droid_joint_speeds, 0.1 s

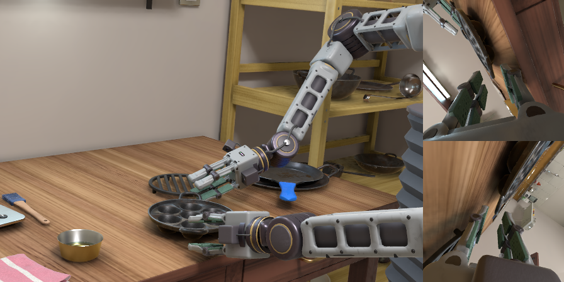R joints 67 79 -116 110 -64 -31 35, 564 -364 48, 90 27 -34, 24 35 90, 31. L joints 54 33 -90 87 -125 -3 -96, 614 -78 47, 47 -83 -30, 0 35 -94, 38. Torso joints 346. Camera 881 1061 499, -22 -95 -23, -97 21 8

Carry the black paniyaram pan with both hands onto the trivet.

[-0.03, -0.24, 0.06, -0.22, 0.09, 0.00, 0.01, 0.72, 0.06, -0.22, -0.09, -0.26, 0.02, -0.07, 0.04, 0.66, 0.000]
